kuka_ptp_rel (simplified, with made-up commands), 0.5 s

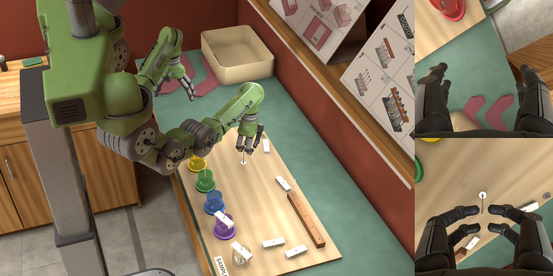R joints -36 36 21 37 142 114 134, 541 140 91, 1 0 -100, 71 71 1, 13, tips 18 -14 131, 18 14 131, -18 14 131, -18 -14 131. L joints 46 -26 80 57 123 145 46, 344 475 162, 0 0 -100, -87 50 0, 126, tips 18 74 147, 18 -74 146, -18 -74 147, -18 74 147. Torso joints 831. Base. Camera 13 -1109 1301, 21 73 -65, 96 -30 -2

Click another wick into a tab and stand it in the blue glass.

R: PTP_REL {A1 0.08, A2 -0.47, A3 0.49, A4 0.32, A5 -0.26, A6 0.50, A7 -0.35}
R: GRIP(8.9)
R: SET_thumb({thumb_x 0.0, thumb_y 2.9, thumb_z 0.0})
R: SET_index({index_x 0.0, index_y -3.6, index_z 0.1})
R: SET_middle({middle_x 0.0, middle_y -2.9, middle_z 0.1})
R: SET_ring({ring_x 0.0, ring_y 2.7, ring_z 0.1})
